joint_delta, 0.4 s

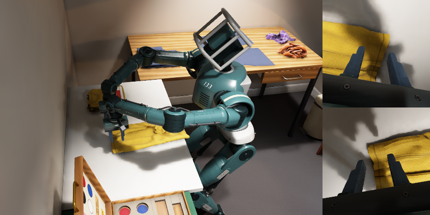R joints 100 9 -106 59 105 -82 -49, 575 -50 82, 2 1 -100, -99 -12 -2, 40. L joints 103 15 -111 66 109 -80 -39, 561 88 82, -1 2 -100, 100 5 -1, 42. Torso joints 301. Base. Camera 617 1120 1100, -20 -76 -63, -97 22 4

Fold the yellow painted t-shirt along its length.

R499500501498501498530500 L497493502494500499508500 B500500500
